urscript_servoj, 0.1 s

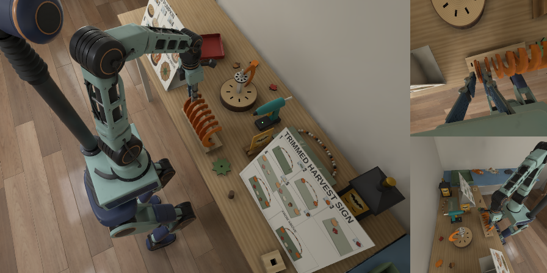R joints -22 4 3 122 0 53 25, 360 153 155, 0 0 -100, 0 -100 0, 18. Torso joints 284. Base. Camera 88 -495 1061, 22 43 -87, 89 -45 0
servoj([-0.3849, 0.0741, 0.0510, 2.1326, -0.0041, 0.9312, 0.4429])
rq_move(222)
set_torso([0.284])
set_base([0.000, 0.000, 0.0000])

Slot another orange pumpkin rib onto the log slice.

servoj([-0.3838, 0.0804, 0.0507, 2.1452, -0.0045, 0.9106, 0.4417])
